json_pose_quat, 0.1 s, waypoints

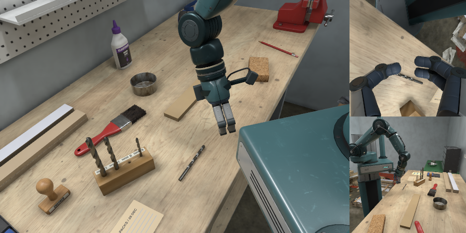R 272 154 78, -39 -14 -91, -92 14 37, 17, tips 0 -16 108, 10 15 109, -10 15 109. Camera -100 314 494, 73 -10 -68, -20 -98 -8
{"arm": {"position": [0.272, 0.154, 0.078], "rotation": [0.194, 0.651, -0.730, -0.080], "gripper": 0.017, "thumb": [0.000, -0.016, 0.108], "index": [0.010, 0.015, 0.109], "middle": [-0.010, 0.015, 0.109]}}

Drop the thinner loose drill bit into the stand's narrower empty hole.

{"arm": {"position": [0.280, 0.157, 0.072], "rotation": [0.140, 0.745, -0.651, -0.049], "middle": [-0.010, 0.016, 0.109]}}
